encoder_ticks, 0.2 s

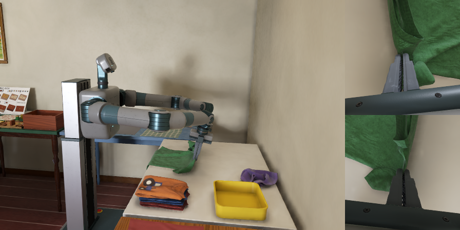R joints 92 26 -97 82 -73 84 -35, 639 -107 857, -20 14 -97, 98 -1 -21, 3. L joints 83 24 -82 80 96 -95 -33, 640 95 858, -20 -11 -97, -98 0 21, 4. Torso joints 622. Base. Camera 686 -1704 1472, -11 97 -22, 99 12 2
3093,2345,942,2977,1213,3006,1649,3,2994,2319,1115,2963,3140,964,1677,4,622,0,0,2048

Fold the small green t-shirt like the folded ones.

3076,2315,941,2892,1192,2995,1593,0,2993,2287,1099,2871,3120,986,1612,3,623,0,0,2048
